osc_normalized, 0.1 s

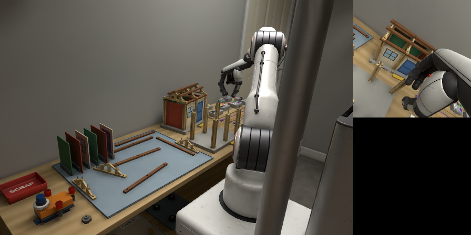R 505 -571 236, -1 1 -100, 100 2 -1, 29, tips 21 42 176, 33 91 178, 9 92 178, -14 57 94, -30 55 85. Base. Camera -208 623 616, 63 -69 -36, -73 -68 4

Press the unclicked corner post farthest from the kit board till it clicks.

[0.075, 0.001, -0.063, 0.000, 0.000, 0.000, 0.58, 0.000, 0.000, 0.000, 0.000, 0.000, 0.000, 0.000, 0.000, 0.000, 0.000, 0.000, 0.000, 0.000, 0.000, 0.000, 0.000, 0.000, 0.000]
